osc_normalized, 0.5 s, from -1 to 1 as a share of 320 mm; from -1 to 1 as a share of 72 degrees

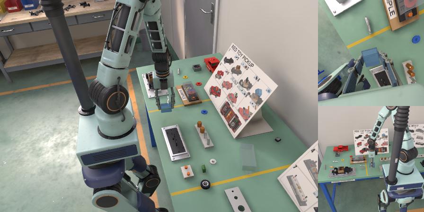R 265 232 76, 0 0 -100, 99 -15 0, 53. Base. Camera 111 -692 835, 10 77 -63, 98 -20 -9

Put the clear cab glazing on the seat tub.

[0.001, 0.000, 0.176, 0.000, 0.000, 0.000, 0.37, 0.000, 0.000, 0.000]
